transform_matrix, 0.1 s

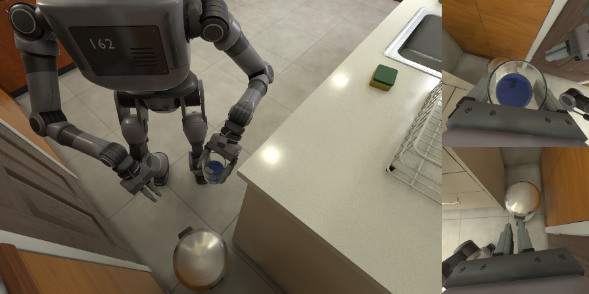R 426 27 689, 34 43 -84, 79 -62 0, 14. L 386 232 785, 55 -45 -71, -63 -77 0, 82. Camera 700 244 1427, -54 3 -84, 4 100 1
right matrix: 0.518 0.786 0.336 0.426 0.661 -0.618 0.427 0.027 0.543 0.001 -0.840 0.689; gripper: 0.014
left matrix: 0.548 -0.632 0.548 0.386 -0.446 -0.775 -0.448 0.232 0.708 0.001 -0.706 0.785; gripper: 0.082

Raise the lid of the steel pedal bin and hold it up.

right matrix: 0.521 0.785 0.336 0.426 0.659 -0.619 0.426 0.027 0.543 0.000 -0.840 0.689
left matrix: 0.562 -0.616 0.552 0.388 -0.439 -0.788 -0.431 0.247 0.701 0.000 -0.713 0.757; gripper: 0.072
